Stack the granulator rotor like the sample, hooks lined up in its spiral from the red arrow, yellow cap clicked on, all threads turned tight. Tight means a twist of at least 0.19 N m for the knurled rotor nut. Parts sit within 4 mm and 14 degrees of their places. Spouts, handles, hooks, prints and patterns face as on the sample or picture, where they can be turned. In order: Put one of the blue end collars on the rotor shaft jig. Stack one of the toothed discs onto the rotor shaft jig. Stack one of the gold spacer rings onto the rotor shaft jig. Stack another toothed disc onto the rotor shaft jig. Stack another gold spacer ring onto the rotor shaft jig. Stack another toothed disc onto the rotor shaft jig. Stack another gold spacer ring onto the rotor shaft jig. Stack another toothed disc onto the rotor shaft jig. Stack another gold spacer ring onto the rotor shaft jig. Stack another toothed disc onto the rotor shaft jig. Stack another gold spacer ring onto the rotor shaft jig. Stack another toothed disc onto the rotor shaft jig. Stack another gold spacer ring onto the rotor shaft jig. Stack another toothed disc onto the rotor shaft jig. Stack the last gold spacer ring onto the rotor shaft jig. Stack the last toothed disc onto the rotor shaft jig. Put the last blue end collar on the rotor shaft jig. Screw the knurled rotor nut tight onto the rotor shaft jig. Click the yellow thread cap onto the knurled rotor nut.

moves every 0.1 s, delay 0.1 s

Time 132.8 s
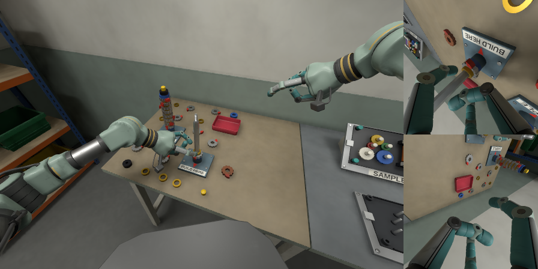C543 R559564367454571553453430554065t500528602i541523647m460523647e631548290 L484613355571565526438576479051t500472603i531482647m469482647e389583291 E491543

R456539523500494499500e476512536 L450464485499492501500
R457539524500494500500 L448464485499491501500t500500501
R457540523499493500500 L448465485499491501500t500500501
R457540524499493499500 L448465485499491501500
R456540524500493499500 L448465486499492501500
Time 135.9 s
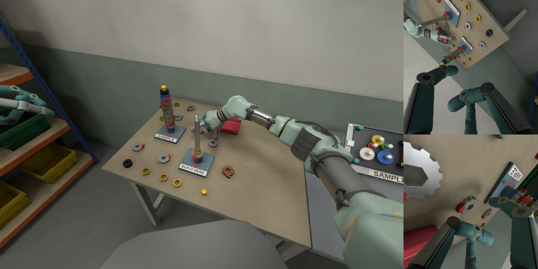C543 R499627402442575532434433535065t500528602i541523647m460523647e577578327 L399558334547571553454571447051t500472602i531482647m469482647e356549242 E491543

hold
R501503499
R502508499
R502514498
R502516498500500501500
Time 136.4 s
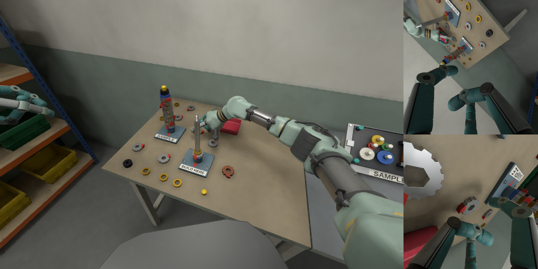C543 R499629402442575532434433536065t500528602i541523647m460523647e577579327 L399558334547570553454571447051t500471602i531482647m469482647e356549242 E491543

R501515498
R501510499
R501505499
hold
hold
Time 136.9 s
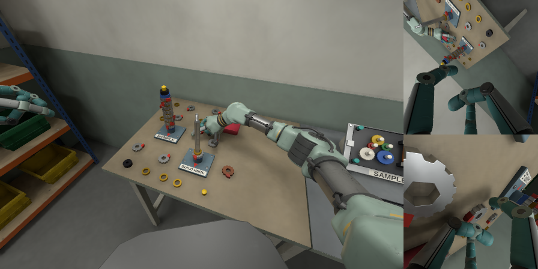C543 R499634402441574532435433536065t500528602i541523647m460523647e576582326 L399558334547570553454571447051t500472602i531482647m469482647e356549242 E491543

hold
hold
Ri490495500m510495500
Ri494497503m505497503
Ri494497502m505497502
Ri494497502m505497502
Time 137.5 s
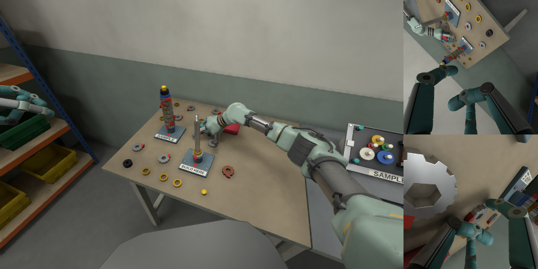C543 R499634402441574532435433536056t500528602i535520649m465520649e576582326 L399558334547570553454571447051t500472602i531482647m469482647e356549242 E491543

Ri492496501m507496501
Ri492495500m508496500
Ri491495500m509495500
R501499499i490494499m509495500
Rm510495499
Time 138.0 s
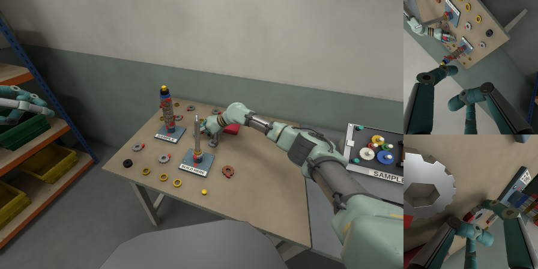C543 R499634402441574532435433535047t500528602i530516651m471516650e576582326 L399557334547570553454571447051t500471602i531482647m469482647e356549242 E491543

Rm511495498
Ri490497498 L501499500
Rm510496498
hold
R501500498 L502499499
R501497498 L506503499500501500500
R501492498 L511509499500502500500
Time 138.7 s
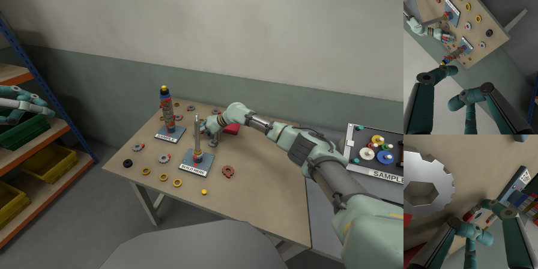C543 R499633402441574532435433535046t500528602i529515651m471515651e576582326 L399558334547570553453571447051t500471602i531482647m469482647e356549242 E491543

R502484496500501500500 L521519500500504500500
R502475494500503500500e510484502 L530529500501506499500
R503463487500506500500 L538537500501508499500
R503453480500508501500 L542542500501508499500
R504445473501510501500 L544544500501509499500e504516515
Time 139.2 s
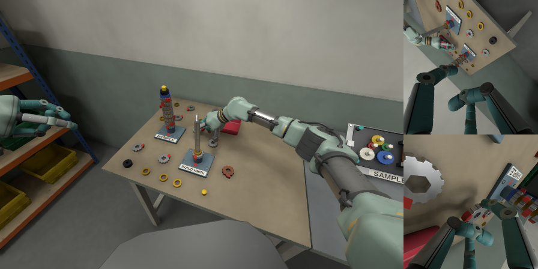C543 R500622398443574536437433539045t500528602i530514651m472513651e583575326 L412572335552570549450572452051t500471602i531482647m469482647e357553244 E491543

R504442469501512501500 L545545501501509499500e505517518
R505440468501513502500 L545545501501509499500
R505441468500513502500 L544545501501508500500
R505440469500513502500 L544545501501508500500
R504440469501514501500 L544545501501509499500
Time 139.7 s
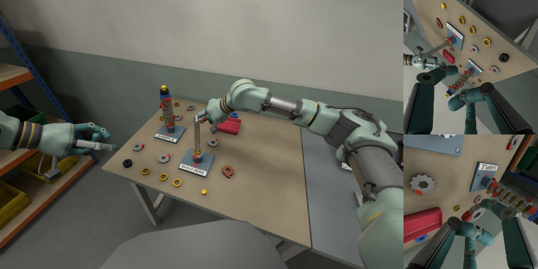C543 R502597386450572547447431549045t500528602i530514651m472513651e593560325 L431592336559569543444573460051t500472602i531482647m469482647e359562252 E491543

R504440468501515501500 L544545501500509499500
R502442466501516501500 L543546500500508499500
R498446462501516501500 L543546501501508499500
R493454456501516501500 L541546501501508499500
R488467451501516501500 L538544501501508499500
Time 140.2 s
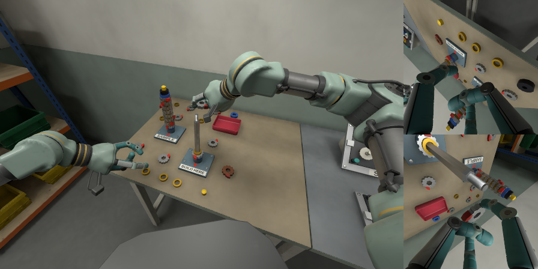C543 R502573370461571559460429559045t500528602i530514651m472512651e593542325 L450613336565567535441574468051t500471602i531482647m469482647e366575262 E491543

R485481451501515501500 L532540501501507500500
R487494460501512501500 L523532500501506500500
R491500473500509501500 L514522500
R496501486 L506511499500502500500
L503504499
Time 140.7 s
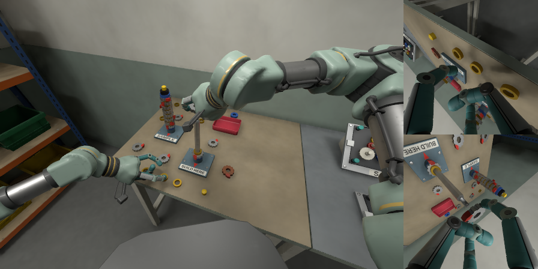C543 R497569355471570566472428564045t500528602i530514651m472512651e584529327 L460626337568567530439575473051t500471602i531482647m469482647e372585268 E491543

hold
hold
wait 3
R500499498 L500498499
hold
L499498499
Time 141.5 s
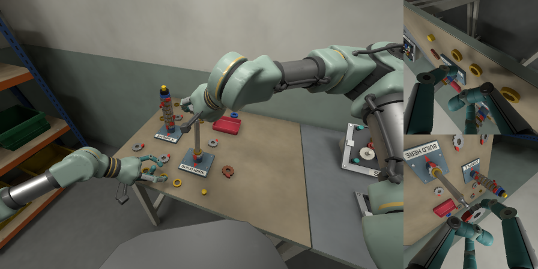C543 R497569355471570566472428564045t500528602i530514651m472512651e583528327 L460627337568567530439574473051t500471602i531482647m469482647e372585267 E491543

L500498499
hold
hold
hold
R502500498499500499500 L500503499
R503503497498499498500 L500507499
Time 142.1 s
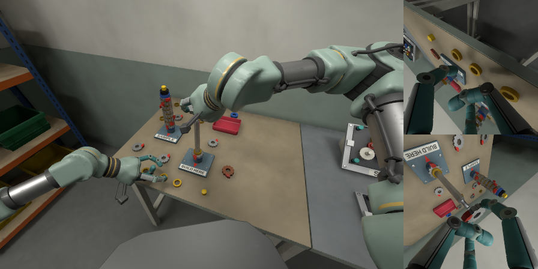C543 R497569355471570565472429564045t500528602i530514651m472512651e583528327 L460627337568567530439574473051t500471602i531482647m469482647e372585267 E491543

R503510497498499497500 L500513499
R502517498 L500516499
R502523498 L501515499
R501526499 L501511499
R501531499 L501505499
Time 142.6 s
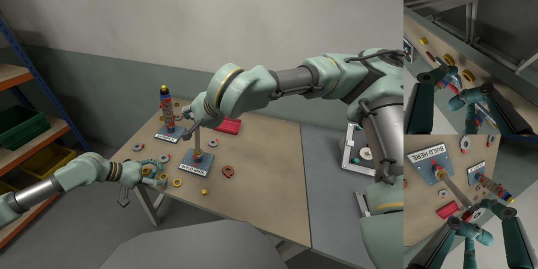C543 R498577354473572564469431565045t500528602i530514651m472512651e583533328 L460633337568567530439574473051t500471602i531482647m469482647e373588266 E491543

R501537499500500500500
R501545498
R501552499 L501499499
R500556499
R501556499
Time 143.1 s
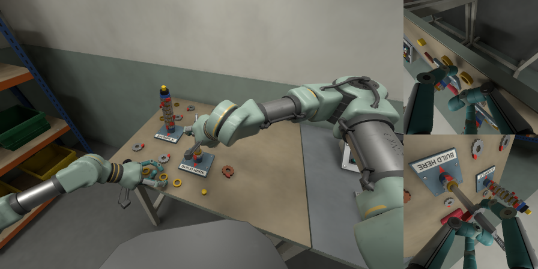C543 R498598355473572563469431565045t500528602i530514651m472512651e582549330 L460634337568567530439574473051t500472602i531482647m469482647e373589266 E491543

R501549499
R501540498
R500527498
R500518498
R501508499
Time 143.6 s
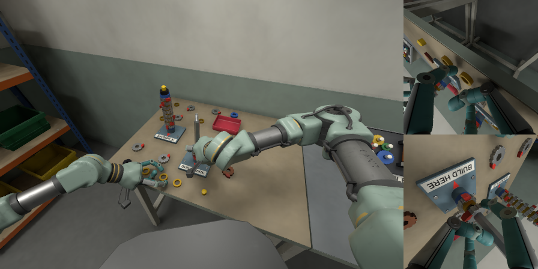C543 R498615354473572564469431565045t500528602i530513651m472512651e582564329 L460634337568567530439574473051t500471602i531482647m469482647e373589266 E491543

hold
R501499499
hold
hold
Ri510506500m490506500
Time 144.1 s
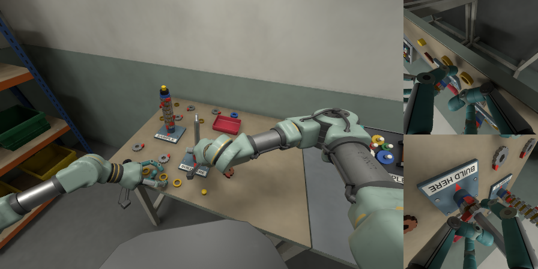C543 R498616354473572564469431565045t500528602i530513651m472512651e582565329 L460634337568567530439574473051t500471602i531482647m469482647e373589266 E491543

Ri511506501m489506501
Ri512507501m488507501
Ri507505498m493505498
Ri504505498m496505498
Ri503505498m496506498
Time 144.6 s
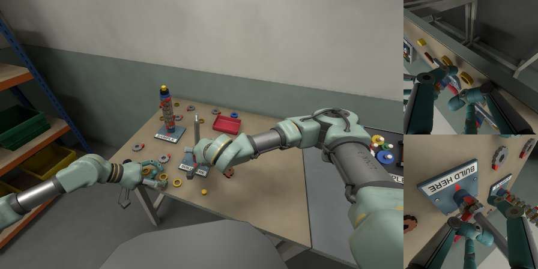C543 R498616354473572564469431565064t500528602i542522650m459520650e582565329 L460634337568567530439574473051t500472602i531482647m469482647e373589266 E491543

Ri501502498m498504498
Ri500501498
Ri499500498m501500498
Ri498500498m502499498
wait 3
Lt500500499i495503500m504502500
Lt500501500i497502501m503502501
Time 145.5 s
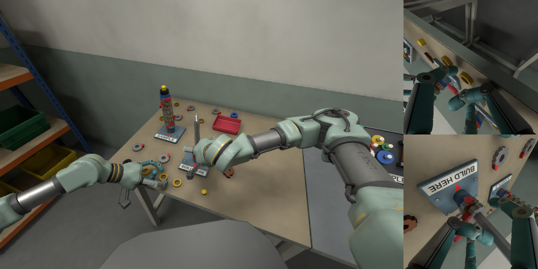C543 R498616354473572564469431565065t500528602i540524646m460523647e582565329 L460634337568567530439574473051t500471602i531482647m469482647e373589266 E491543

Lt500500501i497502501m503502501
Lt500500501i497502501m503502501
Lm503502501
Li497502501m503502501
Lt500500499i497502501m503502501
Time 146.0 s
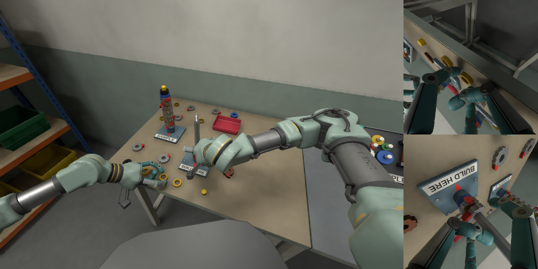C543 R498616354473572564469431565065t500528602i540524646m460523647e582565329 L460634337568567530439574473042t500472603i525486649m475486649e373589266 E491543

Li497502501m503502501
Li497501501m503502501
Li496502500m504502500
Li496502500m504502500
Li495502500m504502500
Lm505502500
R501498499 Li494502499m505502499
R502494495 L501495499
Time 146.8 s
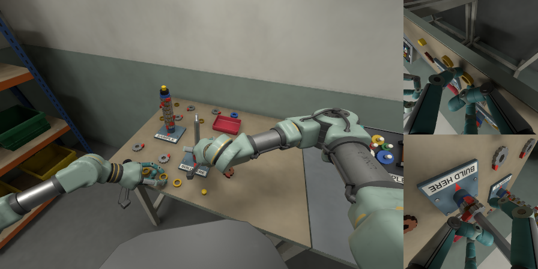C543 R498616355473572564469431565065t500528602i540524646m460523647e582565329 L460634337568567530439575473037t500472602i522488651m478487651e373588266 E491543

R505488491 L501490500
R510480485500497500500 L503482501
R515476483499493500500 L506473502
R522478492499487500500 L513461505
R527485504499482500500 L520450510
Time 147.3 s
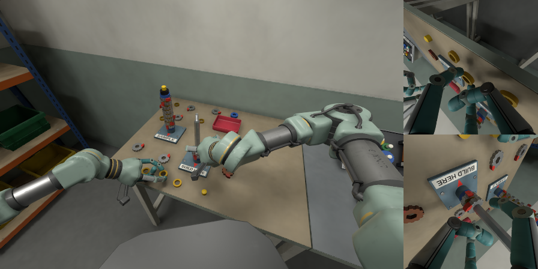C543 R502609350468573561464431563065t500528602i540524646m460523647e589559327 L461626338568567530439574473036t500472602i521488651m478489651e373585269 E491543

R529493517500478500500 L525443513
R528498524500476500500 L526439513
R525503528500476500500 L525437511
R521506530499476500500 L523435510
R515511530499476500500 L521435508
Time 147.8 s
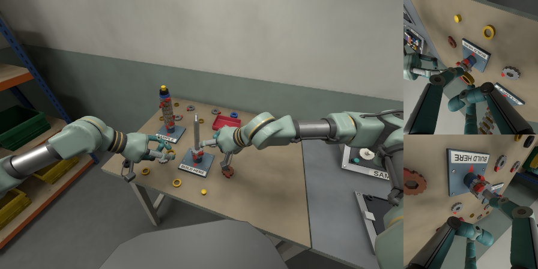C543 R513609359450574546444433549065t500528602i540524646m460523647e609557315 L471600343568567530439574473036t500472602i521488651m478489651e377572283 E491543

R510514531500477500500 L521436509
R507517531501477500500 L523439511
R505517531501478500500e487512509 L526443515
R504520530500477500500e481521512 L531452520
R502521530500476500500 L535463525
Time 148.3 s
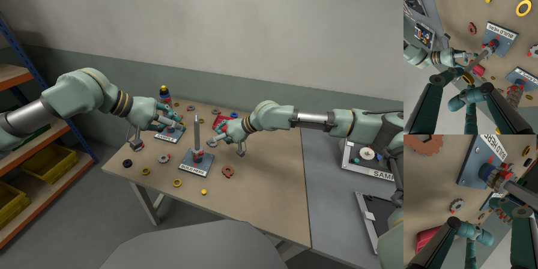C543 R516617373438574526431433528065t500528602i540524646m460523647e608560316 L482574350568567530439574473036t500472602i521488651m478489651e386555295 E491543

R503522528500477500500 L532479523
R503521525500479500500 L524491518
R502517517500483500500 L512498509
R500512509501488500500 L504499503
R500506503501493500500
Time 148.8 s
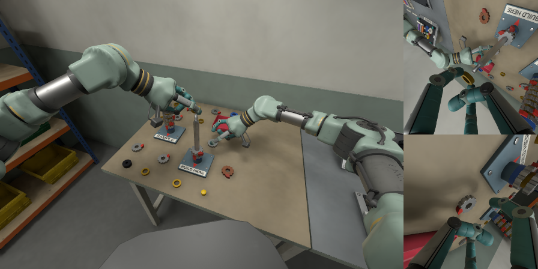C543 R517626382433574506426433507065t500528602i540524646m460523647e596569321 L492569357568567529439574473036t500472602i521488651m478489651e396551302 E491543

hold
hold
hold
hold
hold
hold
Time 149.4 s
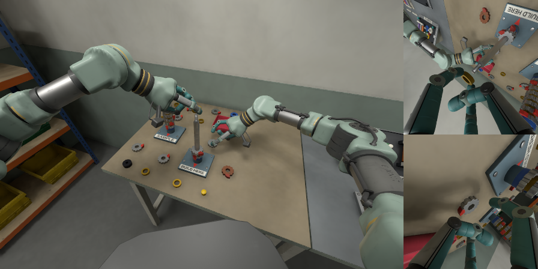C543 R517627383433574505426433505065t500528602i540524646m460523647e595570322 L492569357568567530439574473036t500472602i521488651m478489651e396551302 E491543

R499498498
R498498498 L499499498
hold
L499499498
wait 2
R500502498 L499503497500499499500
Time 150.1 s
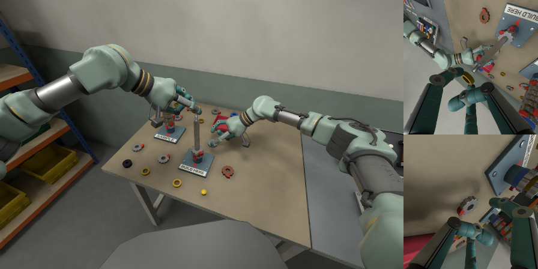C543 R517627383433574505426433505065t500528602i540524646m460523647e595570322 L492569357568567530439574473036t500472602i521488651m478489651e396551302 E491543

R500507498 L499508496
R500513498 L499515496500500499500
R500515498 L499519498
R500514498 L499523499
R499510498 L499525499
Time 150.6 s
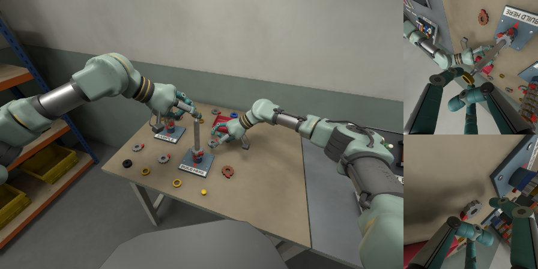C543 R517632383433574505426433505065t500528602i540524646m460523647e594573321 L492575356569566530439575473036t500472602i521488651m478489651e395556301 E491543

R499505499 L500530498
L499535498
L499542499
L499548499
L500551499
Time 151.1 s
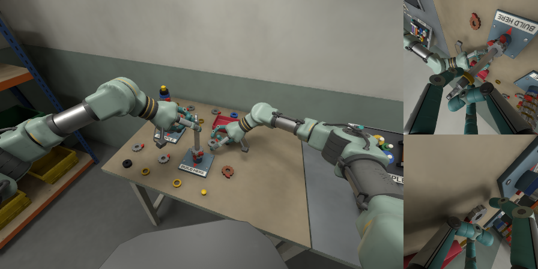C543 R517634383433574505426433505065t500528602i540524646m460523647e594575321 L492591356569566530439575473036t500472602i521488651m478489651e394568299 E491543

L500551498
L500544498
L499535498
L499523499
L500515499
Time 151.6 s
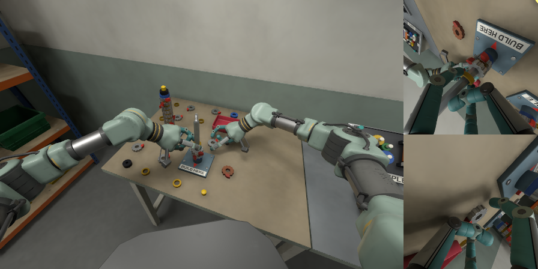C543 R517634383433574505426433505065t500528602i540524646m460523647e594574321 L492611356569566530440575473036t500472602i521488651m478488651e395580296 E491543

L500507499
hold
hold
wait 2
Li504497500m496497500
Li505497501m495497501
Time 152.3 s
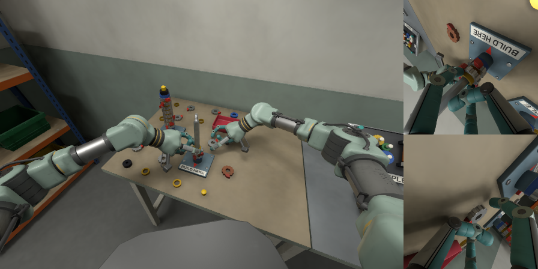C543 R517634383433574505426433505065t500528602i540524646m460523647e594575321 L492614356569566530440575473036t500472602i522488651m478488651e395582296 E491543

Li505497501m495497501
Li503498499m497498499
Li503498499m497498499
Li503498499m497498499
Li503498499m497498499
